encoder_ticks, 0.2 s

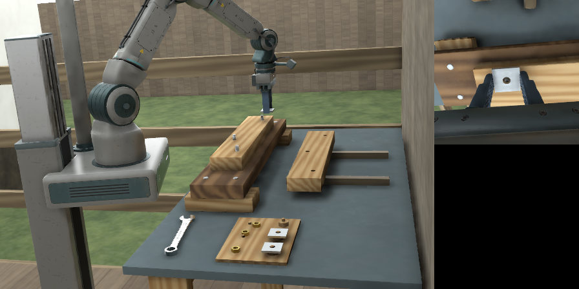R joints -42 33 -10 96 7 52 43, 499 307 153, -1 0 -100, -23 -97 0, 39. Torso joints 494. Base. Camera 403 -1550 553, -4 96 -27, 100 2 -8
1571,2424,1937,3136,2130,2640,2535,39,494,0,0,2048

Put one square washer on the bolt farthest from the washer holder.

1566,2420,1937,3147,2130,2633,2539,0,495,0,0,2048
